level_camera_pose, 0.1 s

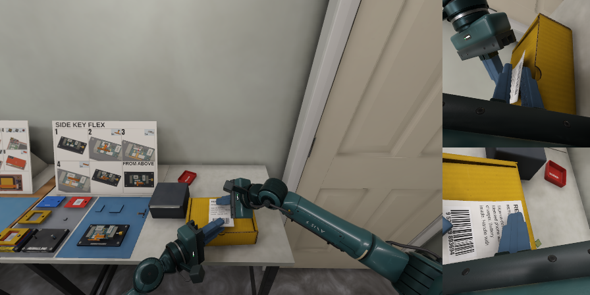R -3 480 391, -64 65 41, 0 -54 84, 0. L -5 477 302, 75 13 65, 1 98 -20, 14. Base. Camera 570, 0 56 83, 100 0 0
R499620348436565541500446584000 L499619325575513565501598480014 B500500500

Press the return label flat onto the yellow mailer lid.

R499622348437566540499447585000 L497619324575513565501598480014
